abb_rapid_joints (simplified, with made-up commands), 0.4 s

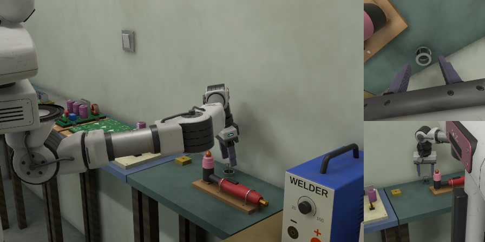R joints 20 95 -92 79 -95 84 -114, 849 194 877, 19 -2 -98, 11 99 1, 57. Torso joints 587. Camera 139 -1044 1467, 38 87 -31, 91 -41 -2
MoveAbsJ [20.3,95.1,-91.8,79.0,-94.6,84.2,-114.3], v10, fine, tool0;
g_MoveTo 57.4;
Set_torso [587.3];

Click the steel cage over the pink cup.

MoveAbsJ [20.5,93.3,-92.5,79.4,-96.3,83.3,-113.8], v60, fine, tool0;
Set_torso [586.4];
